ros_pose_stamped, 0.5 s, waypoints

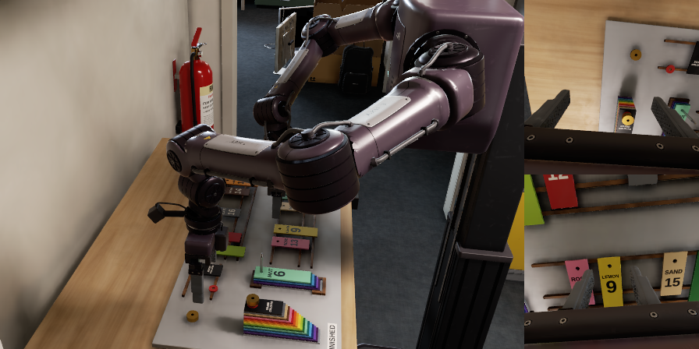R 368 -154 828, 0 0 -100, 2 -100 0, 48. L 466 266 934, 0 0 -100, 2 -100 0, 110. Base. Camera 263 1047 1632, 11 -86 -50, -99 -14 3
right_pose: {position: {x: 0.3685, y: -0.1537, z: 0.8281}, orientation: {x: 1.000, y: 0.010, z: 0.000, w: 0.000}}
right_gripper: {position: 0.0481}
left_pose: {position: {x: 0.4662, y: 0.2664, z: 0.9341}, orientation: {x: 1.000, y: 0.011, z: 0.001, w: 0.001}}
left_gripper: {position: 0.1100}
base: {forward: 0.0000, left: 0.0000, turn_left: 0.000}

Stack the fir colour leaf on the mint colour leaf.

right_pose: {position: {x: 0.3590, y: -0.3243, z: 0.7907}, orientation: {x: 1.000, y: 0.010, z: 0.000, w: 0.001}}
left_pose: {position: {x: 0.4663, y: 0.2656, z: 0.9347}, orientation: {x: 1.000, y: 0.011, z: 0.001, w: 0.001}}
base: {forward: 0.0000, left: -0.0001, turn_left: 0.000}
